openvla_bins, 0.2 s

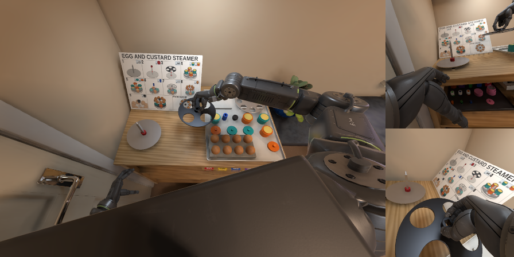R 21 -94 609, -28 67 69, -64 -66 39, 20, tips 13 24 104, 20 55 105, 5 56 105, -9 35 48, -18 35 43. L -265 238 582, 48 4 88, 33 92 -22, 81, tips 13 10 103, 18 -89 104, 3 -90 105, -11 -90 102, -24 -88 86. Base. Head -15 60. Camera 631, 0 -50 -87

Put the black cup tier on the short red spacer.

91 133 122 128 128 128 15 128 128 128 128 128 128 128 128 128 128 128 128 128 128 128 128 128 128 128 128 128 255 128 128 128 128 128 128 128 128 128 128 128 128 128 128 128 128 128 128 128 128
